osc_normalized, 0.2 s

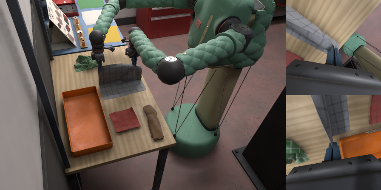R 801 -19 1005, 0 14 -99, -1 99 14, 2. L 581 -24 1005, 0 0 -100, -92 -40 0, 2. Base. Camera 967 1176 2011, -25 -65 -72, -95 31 5

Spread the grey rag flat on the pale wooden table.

[0.005, -0.014, -0.010, 0.000, 0.000, 0.000, 0.99, -0.002, -0.013, -0.008, 0.000, 0.000, 0.000, 1.00, 0.000, 0.000, 0.000]
